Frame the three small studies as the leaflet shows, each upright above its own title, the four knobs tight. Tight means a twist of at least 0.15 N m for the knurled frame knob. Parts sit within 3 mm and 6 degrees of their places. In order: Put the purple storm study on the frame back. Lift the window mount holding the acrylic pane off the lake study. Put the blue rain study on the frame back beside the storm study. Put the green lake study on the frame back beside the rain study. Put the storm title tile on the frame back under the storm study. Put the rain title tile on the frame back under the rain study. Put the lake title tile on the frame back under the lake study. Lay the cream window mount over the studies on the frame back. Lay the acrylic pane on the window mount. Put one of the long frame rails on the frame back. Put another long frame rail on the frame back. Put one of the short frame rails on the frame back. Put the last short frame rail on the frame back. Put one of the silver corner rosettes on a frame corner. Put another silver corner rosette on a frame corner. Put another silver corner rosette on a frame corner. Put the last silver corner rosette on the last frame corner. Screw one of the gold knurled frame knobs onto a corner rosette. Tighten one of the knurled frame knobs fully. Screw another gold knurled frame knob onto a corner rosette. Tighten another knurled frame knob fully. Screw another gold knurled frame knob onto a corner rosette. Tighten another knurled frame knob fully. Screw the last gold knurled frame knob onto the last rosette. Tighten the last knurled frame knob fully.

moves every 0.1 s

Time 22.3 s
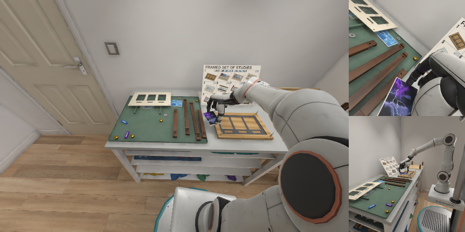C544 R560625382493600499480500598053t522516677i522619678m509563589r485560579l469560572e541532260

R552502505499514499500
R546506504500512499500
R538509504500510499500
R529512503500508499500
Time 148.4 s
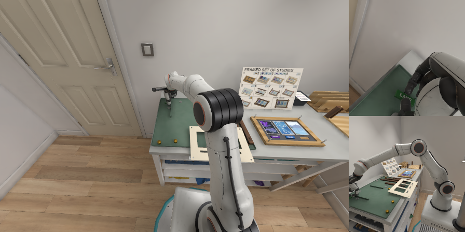C544 R486644437500600500483500599000t524550655i526581657m509561597r486557587l471557578e525550310

R501479499m500500496r499501496l500501497
R501488500
Rm500501496r499501496l500501497
hold
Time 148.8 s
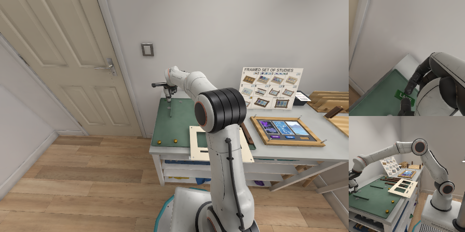C544 R486637437500600500483500598000t524550655i526581657m509561592r486558582l470558574e525550309

hold
R500498499m500502498r500502499l500501499
hold
R501498499
Rr500502499
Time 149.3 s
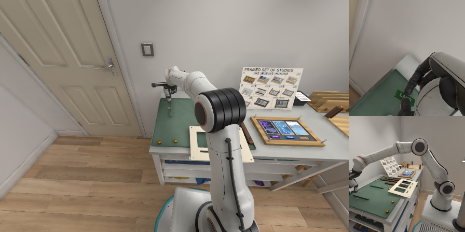C544 R486637437500600500483500598001t524550655i526581657m509564589r486560580l469559572e525550309

hold
hold
R501493498
R502487498
R505479497
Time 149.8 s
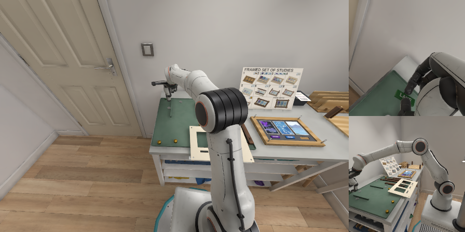C544 R486633437500600500482500598001t524550655i526581657m509564589r486561579l469560572e526549308

R511476495
R523477491500501500500
R536483486500502500500
R549490481
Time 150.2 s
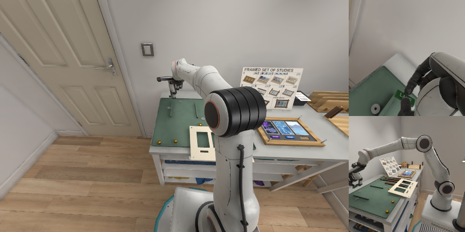C544 R498625432500600501484499599001t524550655i526581657m509564589r486561579l469560572e530545302

R556495478499502501500
R559499477
R559499477499502500500
R558499476
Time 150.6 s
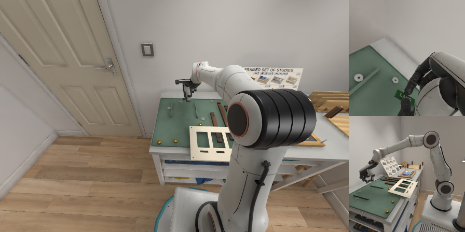C544 R523625422499600501487499599001t524550655i526581657m509564589r486561579l469560572e538538291

R559499476499502499500
R560499476499502499500
R559499477499502500500
R559499477499502500500
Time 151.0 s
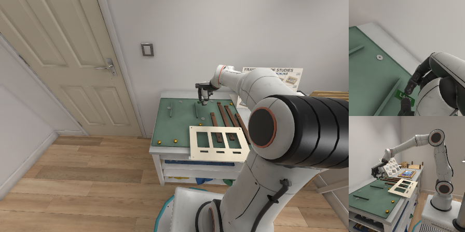C544 R548625412499600501490499599001t524550655i526581657m509564589r486561579l469560572e543535282

R559500476498502500500
R558499476499502499500
R558500477499502499500
R559499477499502499500
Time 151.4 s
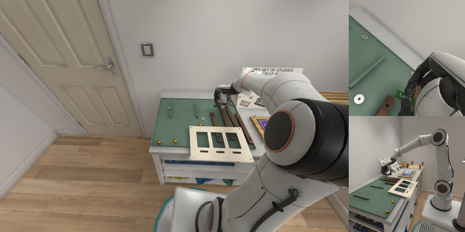C544 R573625402499600501492499600001t524550655i526581657m509564589r486561579l469560572e547534277

R559500477498502500500
R558500477499502500500
R559500477499503499500
R559499477
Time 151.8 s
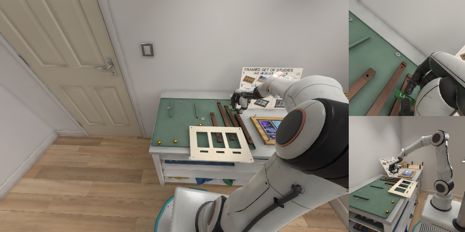C544 R595625394499600500495500600001t524550655i526581657m509564589r486561579l469560572e551535276

R559499477499502500500
R559500476499502500500
R558500476499502499500
R558500477499502499500
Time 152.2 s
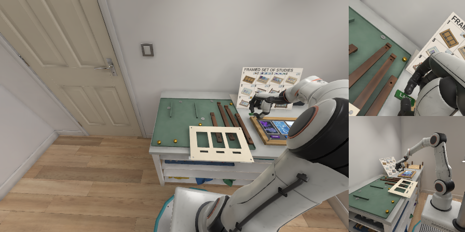C544 R624625382499600500498500600001t524550655i526581657m509564589r486561579l469560572e559536278

R558500477499502500500
R558500477499503500500
R559500477
R557500477499502499500
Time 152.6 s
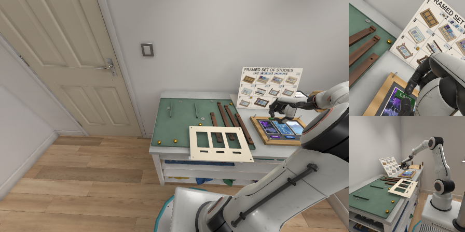C544 R649625373498600499501501600001t524550655i526581657m509564589r486561579l469560572e571541282

R557500477500502499500
R557499477500502499500
R557500477500502500500
R556500477499502500500
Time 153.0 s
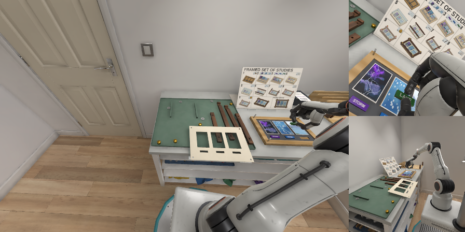C544 R674625363497600499504501600001t524550655i526581657m509564589r486561579l469560572e586549283

R555501478499503499500
R547505481
R536511485
R522518491500501499500
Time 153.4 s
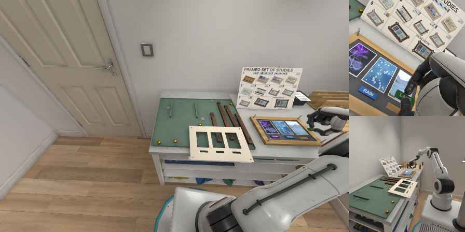C544 R693628355497600499506502600001t524550655i526581657m509564589r486561579l469560572e601562284

R511523495
R503525499
R499523500
R498517500
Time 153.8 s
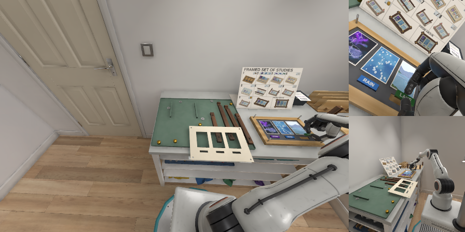C544 R695639354497600498507502600001t524550655i526581657m509564589r486561579l469560572e604565284

R499509500
R499503500
hold
hold
R499499499
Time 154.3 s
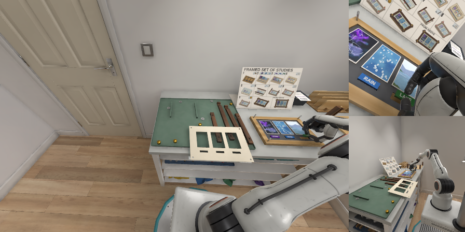C544 R695641355498600499507502600001t524550655i526581657m509564589r486561579l469560572e604565284

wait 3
R498499500
hold
hold
R499499499
hold
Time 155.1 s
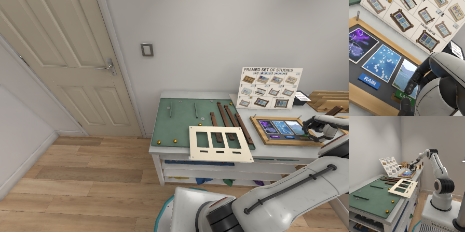C544 R694641355498600499507502600001t524550655i526581657m509564589r486561579l469560572e604565284

R499501499
R499504500
R499508500499500500500
R499509500
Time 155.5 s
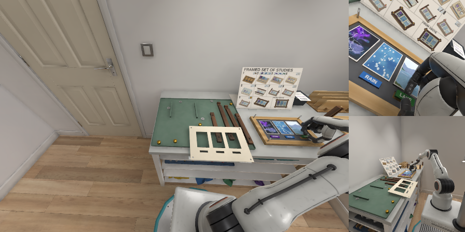C544 R694644355498600498507503600001t524550655i526581657m509564589r486561579l469560572e604565285

R499507500
R499504500500500500500
R499502500
hold
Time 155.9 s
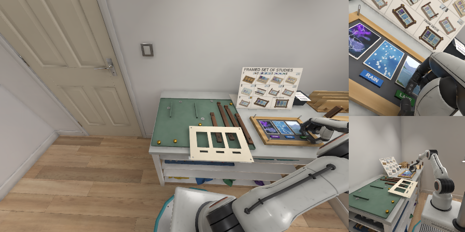C544 R694646355498600497507503600001t524550655i526581657m509564589r486561579l469560572e605566285

hold
Rt500503499i500497499
Rt500500499i500499500
Rt500499500i500501500
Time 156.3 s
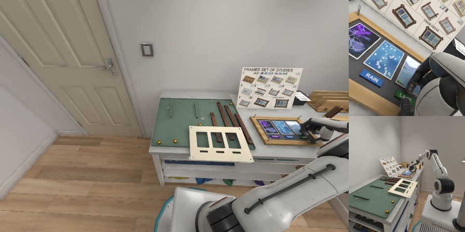C544 R694646355498600498507503600002t524549655i526580657m509564589r486561579l469560572e605566285

Rt500498500i500502500
Ri500503500
Rt500499500
R499498499
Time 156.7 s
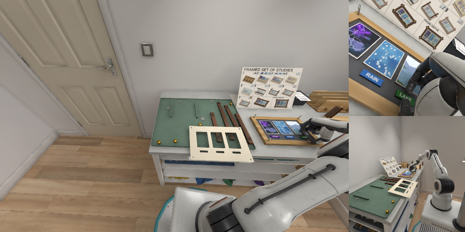C544 R694646355498600498507503600004t524548655i526582656m509564589r486561579l469560572e605566285

R499496500t500501500
R499493500i499502501
R499490500
R499492500i499503501
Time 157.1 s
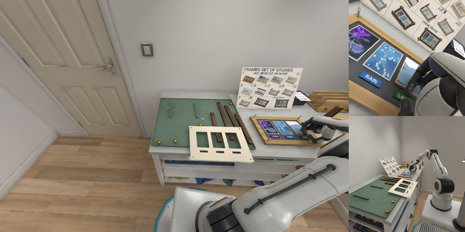C544 R694643355498600498507503600003t524549655i526582657m509564589r486561579l469560572e604566285

R499496500i500503501
hold
hold
R499490500
R499480500
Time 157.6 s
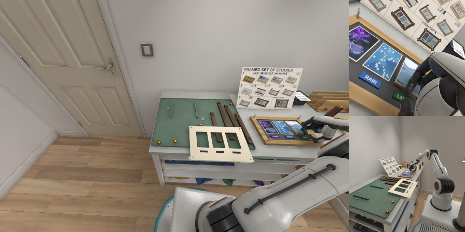C544 R694642355498600498507503600004t524549655i526583657m509564589r486561579l469560572e604566285

R499468500
R499463500m500499504r500499502l500499502
R500467499i500499499m500499508r500500505l501496504
R499477499t500501499m500499508r500498506l500498506
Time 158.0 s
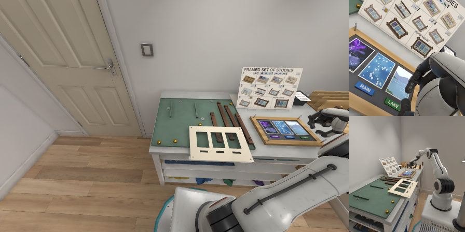C544 R695628355498600498507502600004t524549655i526585657m509563593r486561582l469558574e603564284

R499487499m500500509r500497509l501499504
Rm500499507r500497507l501499507
Rm500498505r500498506l501499506
Rm499500503r500500503
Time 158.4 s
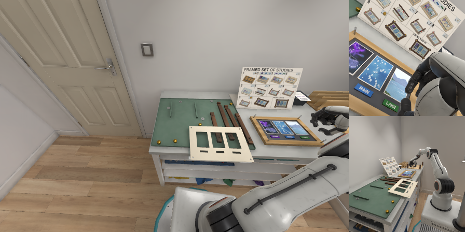C544 R694625355498600497507503600002t524549654i526584657m509562603r486557591l470555582e603565284

Rm499500502r500500502
Rt500495506i498506508
Rt500478518i496526519
Rt500460522i495549520m500500501
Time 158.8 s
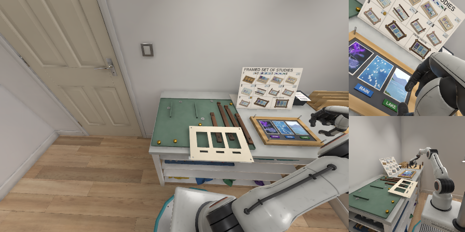C544 R694625355498600497507503600026t524535668i522603673m508561605r486557593l470556584e603565285

Rt500452515i497549510
Rt499460503i500529500l500500501
Rt498477498i502514497
Rt497488497i501506498
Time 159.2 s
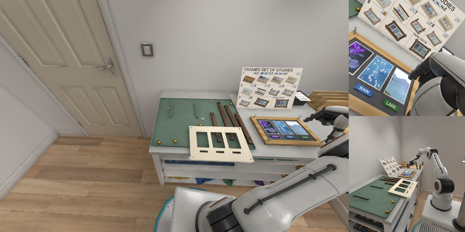C544 R694625355498600497507503600093t522487676i522642678m508561605r486557593l469556585e603565285

Rt498495499l501500500
hold
R499499500500501500500t500504501i500498500
R499499502500505500500t500510502i500492501
R499499505500511499500t500514501i500490500
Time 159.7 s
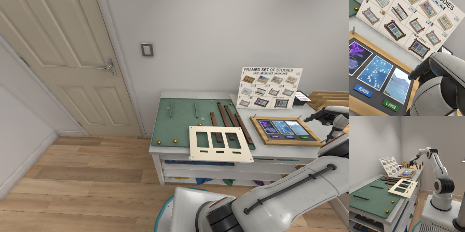C544 R694625355497600497510503599089t521488676i522637680m508561605r486557593l470556585e603564285

R499498509500520498500t500512500i500494498
R500497513499528497500t500506499
R499497514499530497500t500505499i500495499
R499498514499529497500t500510500i500490500
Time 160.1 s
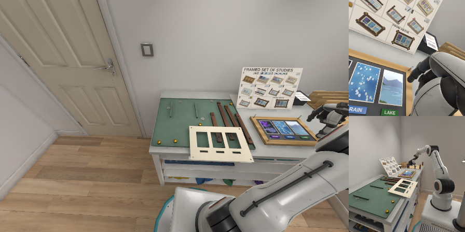C544 R695625359498600497540504591074t521500677i522630678m509561605r486557593l470556585e594556285

R500498513499528497500t500511500i500487500
R500498514499527496500t500511500i500488500
R499498514499527496500t500510500i500488500
R499498514498527497500t500510500i500495500
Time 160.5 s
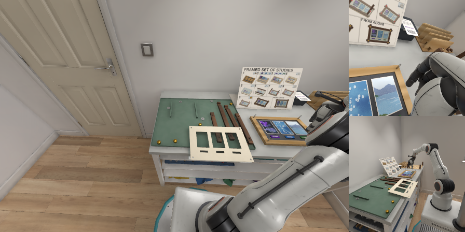C544 R695625366498600497578504563051t521515677i522613678m509561605r486557593l470556585e587552288

R500498514497528497500t500510500i500495500
R500498514497529497500t500499500
R500500514497529497500t500502500i500492500m500500497r500500498l500500498
R500504514497528498500t500503500i500498500m500501500r500500501l500499500
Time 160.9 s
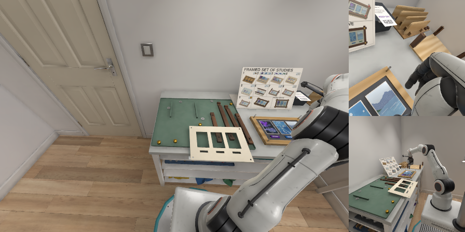C544 R696625371498600495597503525042t521520677i522607678m509561604r486557593l470556584e586556297

R500510512497525498500t500504500i500498500m500500501r500500501
R500516508498517499500t500508499i500496499m500500499r500500498l500500498
R499519504498509499500t500502500i500501500m500500501r499500500l500501500
R500516500499504500500
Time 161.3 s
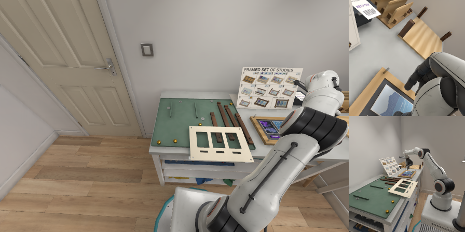C544 R696631375497600493600503499034t521527676i522604678m509562604r486557592l470555583e589564305

R499510500r500500502
R499504499
hold
hold
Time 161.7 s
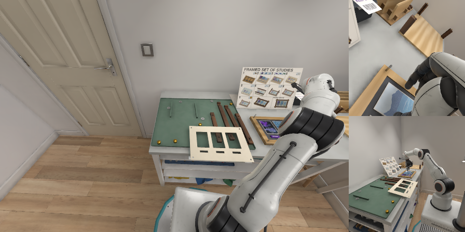C544 R696635375497600493600503497037t521526677i522607678m509562605r486557594l470556584e590564306

hold
hold
R499493499t500497500i499503500
R498487499t500491500i499508500
R491480498t500486500i500513500
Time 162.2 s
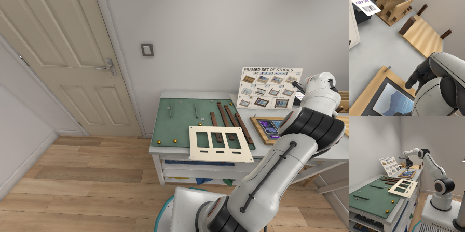C544 R696633375497600493600503497039t521524677i521609678m509562605r486557594l470556584e589564305

R482478496t500487500i500513500
R467480492501500499500i500508500
R455487489
R445493487502500500500
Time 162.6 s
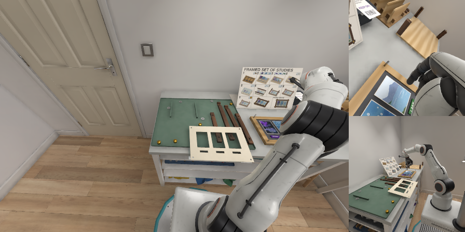C544 R686626373498600494600502497060t521510677i521623678m509562605r486557594l470556584e579552299

R438497487502500500500
R437498486
R436498485501500501500
R437499485502500501500
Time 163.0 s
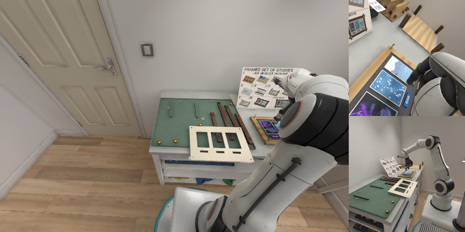C544 R657625367500600498600500497061t521510677i521623678m509562605r486557594l470556584e561539286

R436499485
R437499486501501501500
R437498486501501502500
R436499486501500502500
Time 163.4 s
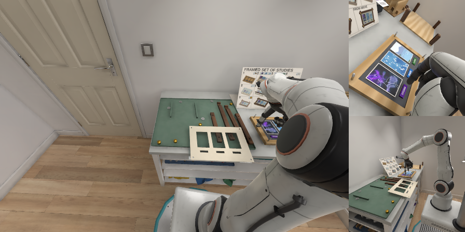C544 R630625361501600501600499496061t521510677i521623678m509562605r486557594l470556584e547533271

R437499486501500501500
R437499486501500501500
R437499486501500502500
R437499486501500502500
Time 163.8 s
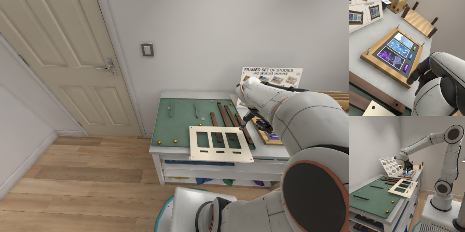C544 R602625356502600504600498496061t521510677i521623678m509562605r486557594l470556584e539532255

R437499486501500502500
R438500487501500502500
R438500487501500502500
R444501488501499503500
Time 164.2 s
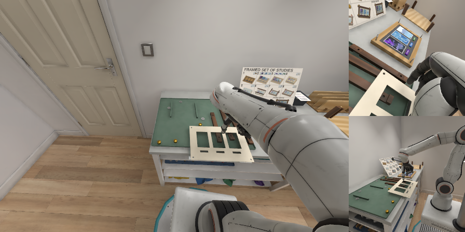C544 R575625350503600508600497495061t521510677i521623678m509562605r486557594l470556584e540533243

R455503491501499503500
R469504494
R482503497
R492501499
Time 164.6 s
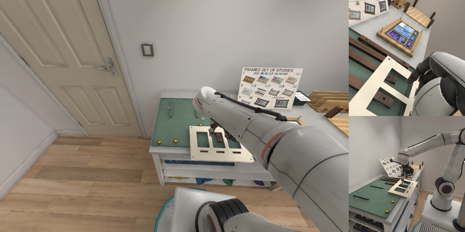C544 R562626347502600509600498496061t521510677i521623678m509562605r486557594l470556584e544534240

hold
hold
hold
R500500500500500500500
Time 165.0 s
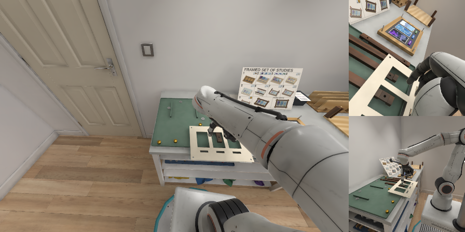C544 R560626347500600509600500496061t521510677i521623678m509562605r486557594l470556584e544534241

hold
R501505500
R502512499
R502521498501501500500
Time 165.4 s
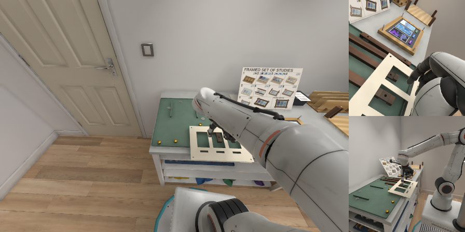C544 R561629347501600509600500496061t521510677i521623678m509562605r486557594l470556584e543534241

R502526498
R502526498
R502520498
R501512499
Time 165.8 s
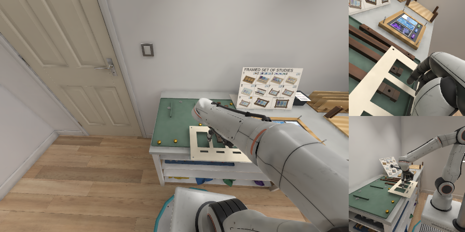C544 R561639346501600509600500495061t521510677i521623678m509562605r486557594l470556584e543533245

R500507500
hold
hold
R501501499
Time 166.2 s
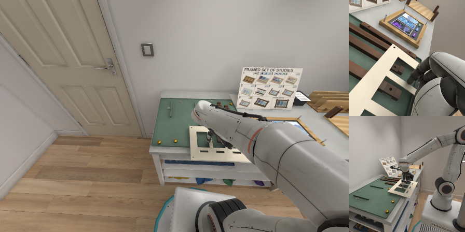C544 R561641346501600510600499495061t521510677i521623678m509562605r486557594l470556584e543533246

R501502499
hold
R500502500
Ri501500500
hold
Rt501500499
R500501500500500500500
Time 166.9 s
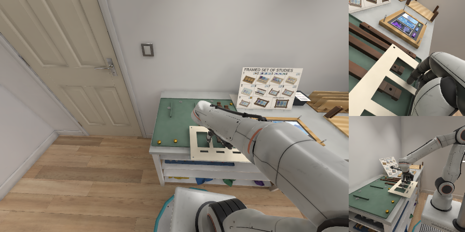C544 R561641346501600510600499495061t521510677i521623678m509562605r486557594l470556584e543533246

R500500500t500502500i500497500
Rt500508500i500491500
Rt500513500i500487500
Rt500507500i500495500m500500499r500500499
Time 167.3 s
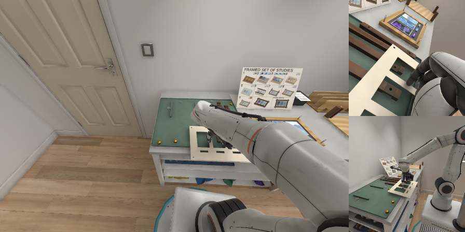C544 R561641346502600510600499495053t521515676i521617678m509562605r486557594l470556584e543533246

Rt501515499i501487499m500500496r500500496l501500497
Rt501524498i502477498m500499495
R501500499t501526497i502475497m500500495r500500496l501501496
R501498500m500500495r500500496l501501496
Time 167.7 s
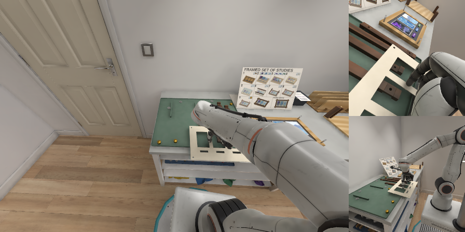C544 R561641346501600510600499495052t521516677i521617678m509561601r486557590l470556581e543533246

R500495500m501500496r500500496
R500487500m501500496r500501496l500501497
R501479500m500500496r500501496l500501497
R501472500m500500496r499501496l500501497
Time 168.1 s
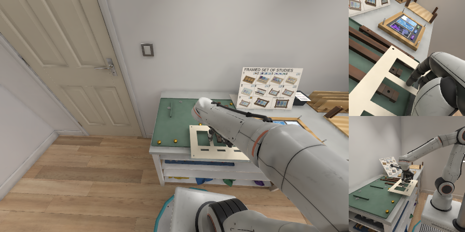C544 R561637346501600510600499495052t521516677i521617678m509562595r486558585l470558577e543533243

R500469500m500500496r499501496l500501497
R500474500
R501483500m500501497r500502498l500501498
R501492500
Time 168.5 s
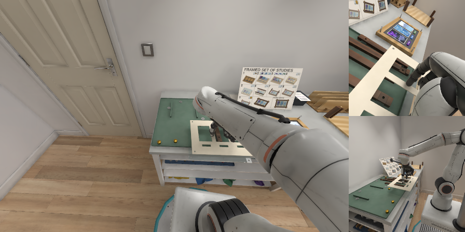C544 R561625346501600510600499495052t521516677i521617678m509562590r486559581l469559573e544534239

Rm500502498r500502499
hold
hold
hold
hold
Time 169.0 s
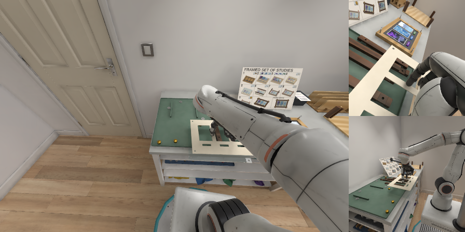C544 R562625346501600510600499495053t521516677i521617678m509564588r486560580l469559573e544534239

R501500500
hold
R501500500
R501500500
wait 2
R503498501
R506497501
